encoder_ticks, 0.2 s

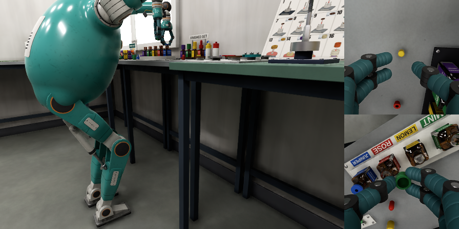R joints 147 54 -91 111 121 -82 19, 403 -34 992, 0 -1 -100, 43 90 -1, 10, tips 0 -15 145, 12 13 147, -12 12 146. L joints 136 57 -97 72 -66 89 41, 607 177 972, 0 0 -100, 100 0 0, 24, tips 0 22 146, 12 -20 146, -12 -20 146. Torso joints 371. Base. Camera -270 -1100 883, 56 78 -28, 81 -58 -2
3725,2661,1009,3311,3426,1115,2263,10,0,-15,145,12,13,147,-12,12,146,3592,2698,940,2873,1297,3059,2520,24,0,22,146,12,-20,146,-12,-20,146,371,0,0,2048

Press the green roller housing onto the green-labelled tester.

3730,2570,1016,3247,3430,1127,2290,0,0,-4,140,12,3,143,-12,5,143,3590,2697,940,2873,1297,3058,2520,24,0,21,146,12,-20,146,-12,-20,146,372,0,0,2048
